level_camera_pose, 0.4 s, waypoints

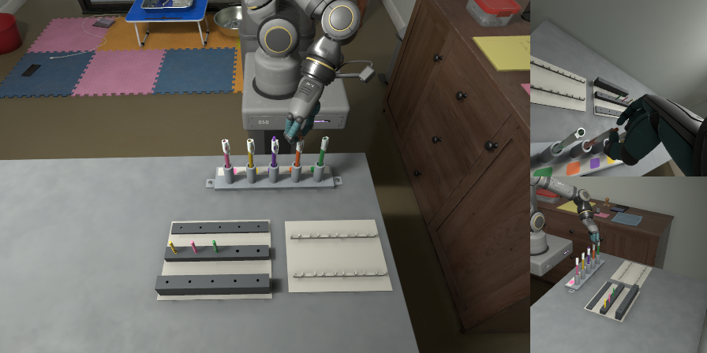R 58 459 454, -6 100 -8, -63 -10 -77, 6, tips 15 26 90, 15 53 92, 5 36 62. Base. Camera 602, -1 79 62, 100 2 0
R515615364494600492437490423006t500500500i500500500m500500500 B500500500

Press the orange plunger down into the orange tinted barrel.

R515614363494600492437490423007
